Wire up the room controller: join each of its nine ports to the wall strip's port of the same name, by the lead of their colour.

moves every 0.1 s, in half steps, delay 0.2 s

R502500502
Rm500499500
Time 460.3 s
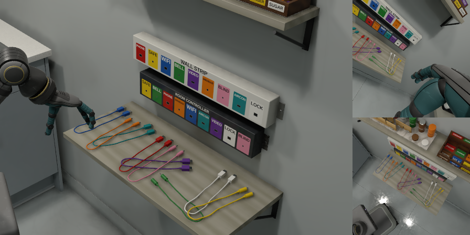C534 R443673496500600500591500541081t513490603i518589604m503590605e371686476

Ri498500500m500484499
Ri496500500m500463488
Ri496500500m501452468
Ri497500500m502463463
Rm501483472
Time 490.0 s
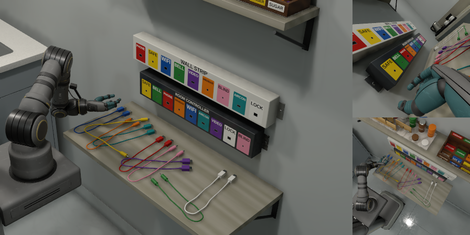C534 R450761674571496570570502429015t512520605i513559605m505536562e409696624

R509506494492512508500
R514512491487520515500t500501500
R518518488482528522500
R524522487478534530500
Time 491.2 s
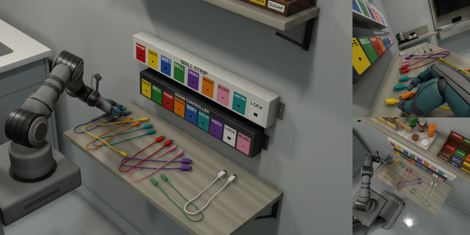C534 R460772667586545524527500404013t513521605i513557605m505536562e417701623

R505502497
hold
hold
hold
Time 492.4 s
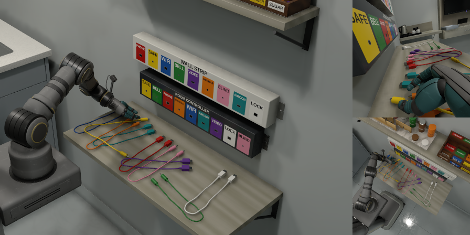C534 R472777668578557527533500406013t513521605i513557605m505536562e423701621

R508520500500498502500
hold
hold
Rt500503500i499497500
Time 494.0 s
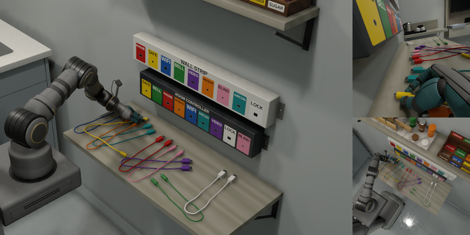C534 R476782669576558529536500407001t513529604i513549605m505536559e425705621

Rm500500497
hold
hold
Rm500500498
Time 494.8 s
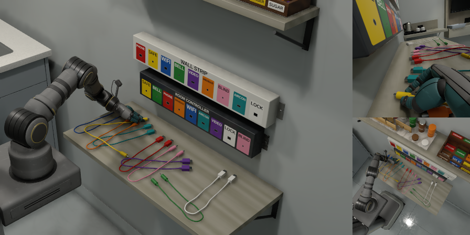C534 R476782669576558529536499407001t513529604i513549606m505537554e425705621

Rt501508498i501492497
Rt500502499i500498499m500499500
R500502500t500499500i500501500
Rt500499500i500501500
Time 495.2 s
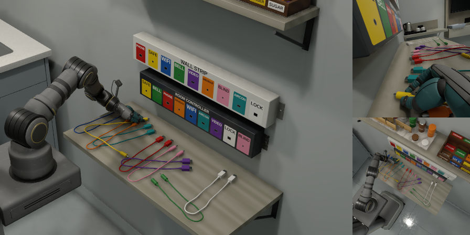C534 R476782669576558529536499407002t513528604i513549606m505537553e425705621

Rt500498500i500502500
Rt500498500i500502500
Rt500494500i499507500m500500502
R502502498502500500500t500495500m500498504
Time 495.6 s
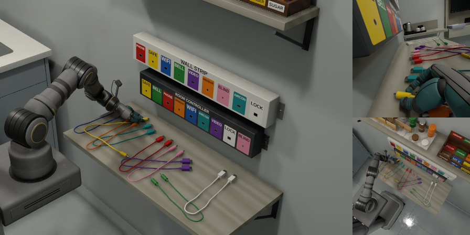C534 R476782669576558529536499407005t512526604i513551606m505536553e425705621

Rt500497500i499504500m500500507
Ri500501500m500500506
Rm500501506
Rm500501506
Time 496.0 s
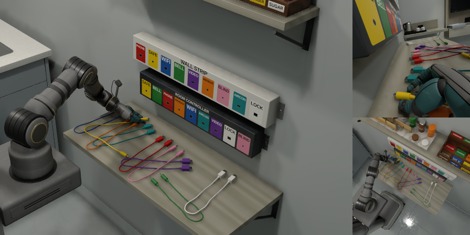C534 R476782669576558530536500407012t512522604i512557606m505535558e425705621

Rm500502506
Rm500503505
hold
hold
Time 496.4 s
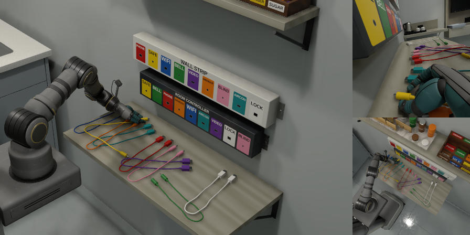C534 R476781669576558530536500407012t512522604i513557606m505536564e425705621

hold
Rm501501501
hold
hold
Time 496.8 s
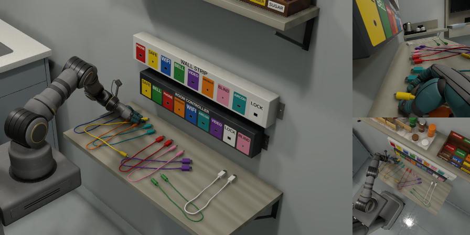C534 R476781669576558530536500407013t512522604i513557606m505538566e425705621

Rm500501500
hold
Rm500500499
hold
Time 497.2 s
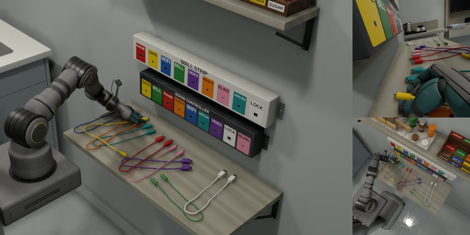C534 R476781669576558529536500407013t512522604i513557606m505538565e425705621

Rm500500499
R500506500502494500500m500499499
R500508500502492500500t500503500i500495500m500499498
R502508500502492500500t500505500i500493500m500499499
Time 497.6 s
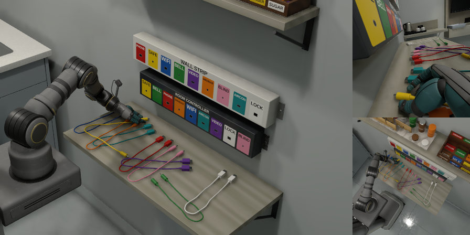C534 R476781669576558530537500407013t512522604i513557606m505538564e425705621

Ri500493500
Rt500505500i501493500
Rt500504500i501493500
Rt500501500i500496499
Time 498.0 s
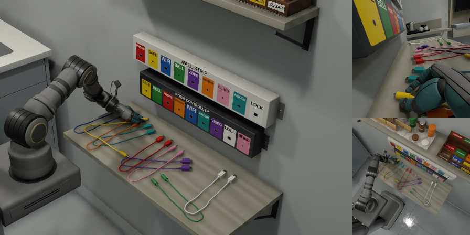C534 R476782669575558533540500408005t512526605i513551606m505537562e426703621

Rt501504498i501493497
Rt501508497i502490496m500500498
Rt501513496i502489495m500500497
Ri502491496
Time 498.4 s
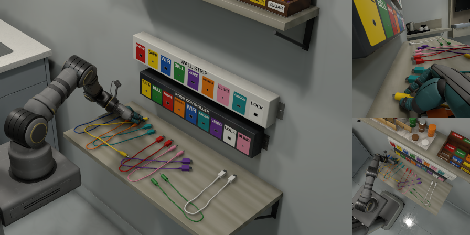C534 R476782669575558533540500408004t513526605i513547606m505537562e426703621

Ri502490496m501500497
hold
Rt502512497i501489496m500500498
Rm500500498
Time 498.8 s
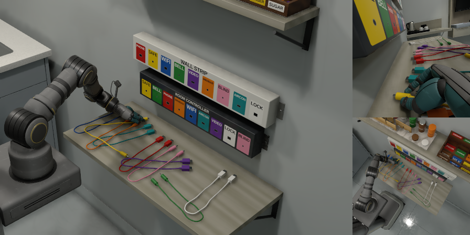C534 R476782669575558533540500408002t512527604i514547606m505537558e426703621

hold
Rm500500498
hold
R502500500500500500500m500500498
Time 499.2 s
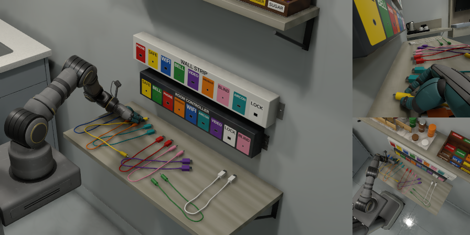C534 R476782669575558533540500408002t512528604i513547606m505538556e426703621

hold
hold
hold
Rt502508497i501492497m500500499
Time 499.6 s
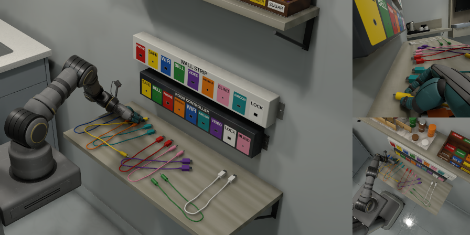C534 R476782669575558533540500409002t512528605i513547606m505538554e426703621

R500504500t500502499i500498499m500500499
Rt500499500i500501500m500500501
R500506500t500499500i500501500m500500501
Rt500498500i500502500
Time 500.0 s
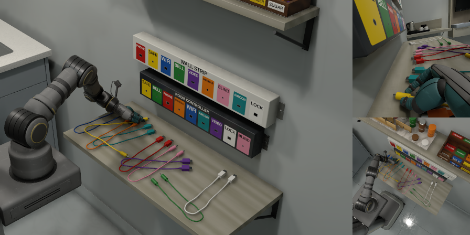C534 R476782669575558533540500408004t512527604i513548606m505538553e426703621

Rt500498500i500502500
Rt500494500i499508500m500500501
Ri499508500m500501503
Rt501497500m500499507
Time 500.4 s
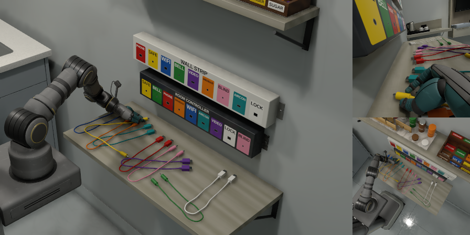C534 R476782669575558533540499409007t512525604i513550606m505538554e426704621

Rt501500500i500502500m501499506
Rm501500506
Rm501500506
Rm500500506
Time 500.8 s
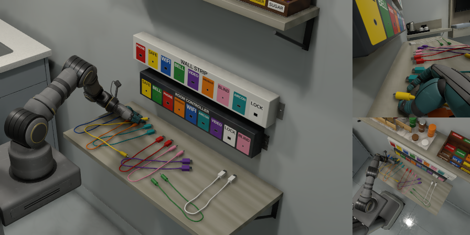C534 R476782669575558533540499409014t513521604i513558606m505537559e426704621

Rm500500506
hold
hold
R502508500m500500503
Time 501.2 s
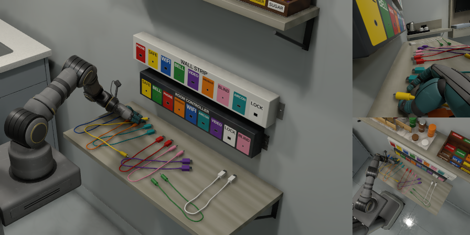C534 R476781669575558532540499409013t513522604i513557606m505536564e426703621

hold
Rm500500502
hold
Rm500501501
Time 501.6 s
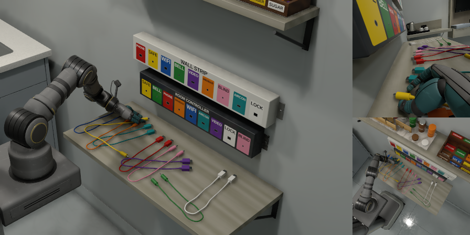C534 R476781669575558532540499408012t513522604i513557606m505535566e425704621

Rm500501500
hold
Rm500501499
R502508500502498500500
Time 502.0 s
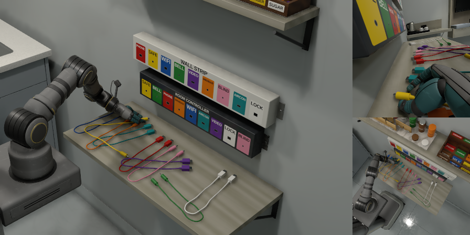C534 R476781669575558532540499408012t513522604i513557606m505536565e425704621

R502508500504494499500m501501499
R504510499503490497500t500503500i500495500m500501499
Rt500505500i500494500m500500499
Rt500505500i500493500
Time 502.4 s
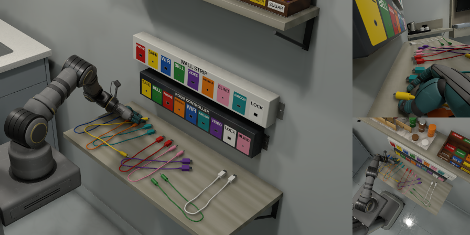C534 R476781669574558534542499409013t513522604i513557606m505537563e425703621

Rt500505500i501493500
R502510502t500504500i501493500
hold
Rt500504499i500494498
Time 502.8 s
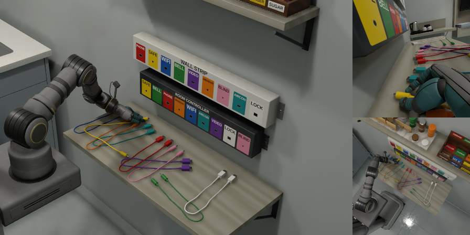C534 R476782669574557536544499410004t513527605i513550606m505536561e426702620

Rt500508497i501491496m501500498
Rt501512496i502489495m501500497
hold
Rt502513496i502489496m500500497
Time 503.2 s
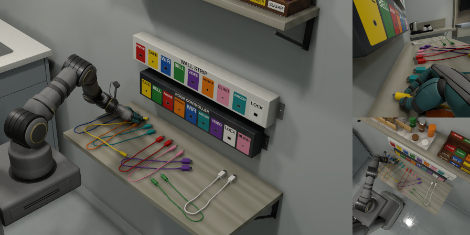C534 R476782669574557536544499410002t513527605i513547606m505537560e425702620

hold
Rm500500498
Rm501500498
hold
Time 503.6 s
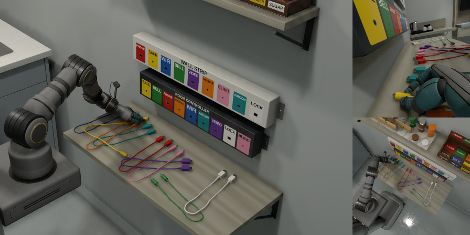C534 R476782669574557536544499410002t513528604i514547606m505537557e426702620

Rm501500498
hold
R502500502500500500500
Rm500501499
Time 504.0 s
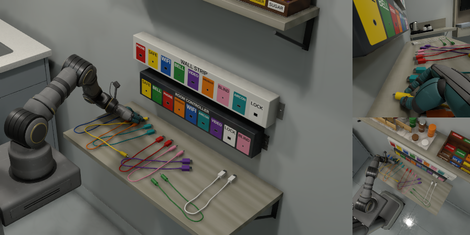C534 R476782669574557536544499410002t513528604i514547606m505537554e426702620

hold
hold
hold
R502500500500500500500
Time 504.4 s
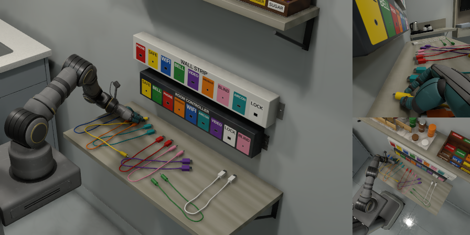C534 R476782669574557536544499410002t513528604i514547606m505538553e426702620

hold
hold
hold
Rt501507498i501493498
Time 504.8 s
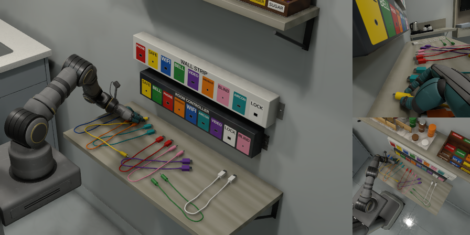C534 R476782669574557536544499410002t513528604i514547606m505538553e425702620

R502506500502500500500t500501500i500499500
R502508500t500499500i500501500
Rt500498500i500501500
R502508500t500498500i500502500
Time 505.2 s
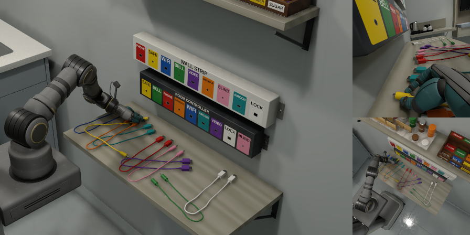C534 R476782669574557536544499410004t513527605i514548606m505538553e425702620

Rt500498500i500503500
R502508500502500500500t500493500i499509499m500500502
Rt500495500i499507499m500499507
Rt500497500m500499506
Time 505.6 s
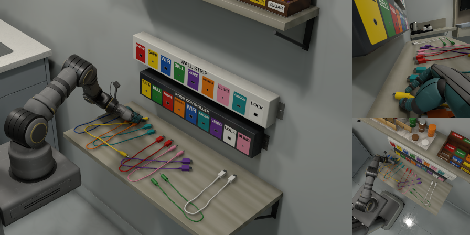C534 R476782669574557536544499410007t513525605i514551606m505538552e426703620

Rt500501500m500499509
Rt500501500m500501507
Rm500501508
Rm500501507
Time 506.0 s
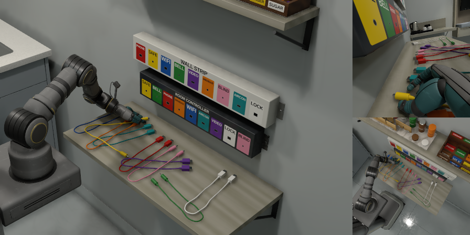C534 R476782669574557536544499410013t513521605i513557605m505536559e426702620

Rm500500507
hold
hold
Rm500501503
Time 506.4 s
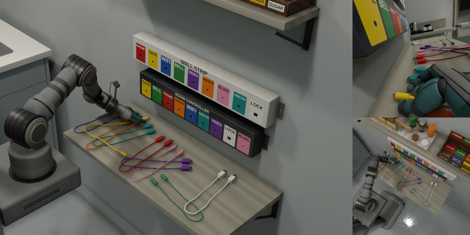C534 R476781669574557536544499410013t513521605i513557605m505536564e425702620

hold
Rm501502502
Rm501502501
hold
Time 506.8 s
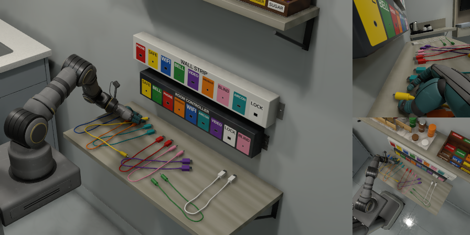C534 R476781669574557536544499410013t513521605i513557605m505536565e425702620

hold
Rm500500502
Rm500500501
hold
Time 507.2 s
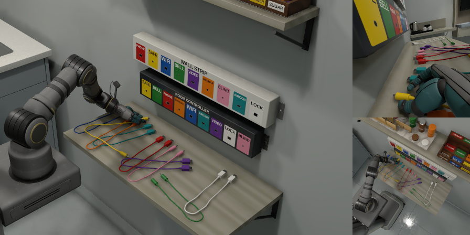C534 R476781669574557536544499410013t513521605i513557605m506537563e426702620

R502512502502498500500
R502512502502496500500
R503512503502494500500t500504500i500498500m499500501
Rt500505500i500496500m499500500
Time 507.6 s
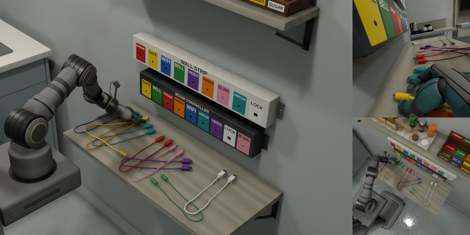C534 R476781669574557537545499411013t513521605i513557605m506536563e426702620

Rt500505500
Rt500505500i500496500
R502512500t500505500i500496500
Rt500505500i500496500
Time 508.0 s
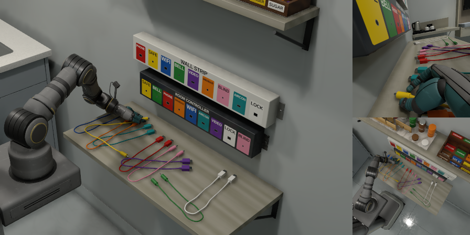C534 R476782670573557538547499412007t513526605i513554605m505536561e426702620

Rt500505500i500495500
Rt500502499i500498499
Rt500506498i501494498m501500500
Rt501510496i502491496m501500498
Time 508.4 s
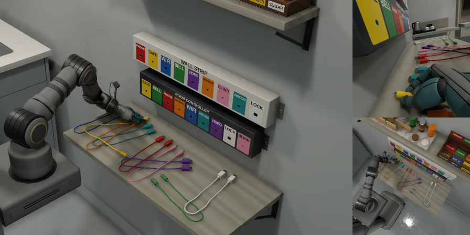C534 R476782670573557538547499412002t513530605i513551606m505536561e426702620

Rt501511496i502490497m501500497
hold
Ri501490497m500500498
Rm500500498
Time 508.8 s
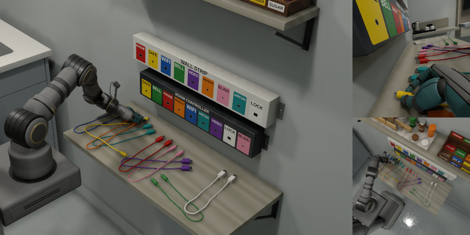C534 R476782670573557538547499412000t513531604i514551605m505536558e426702620

Rm500500498
Rm500500498
hold
hold
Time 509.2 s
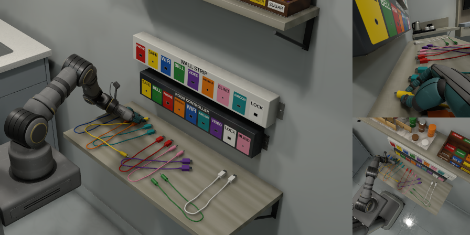C534 R476782670573556538547499412000t514531604i513551605m505536555e426702620

Rm500501499
R502500500500500500500
hold
hold
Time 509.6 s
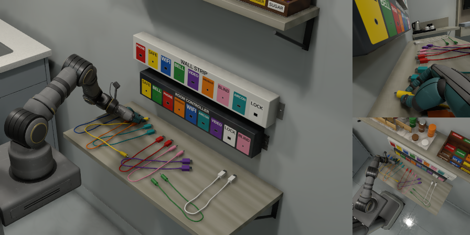C534 R476782670573556539547499412000t514531604i513551605m505537553e426702620

hold
R502500500
hold
hold
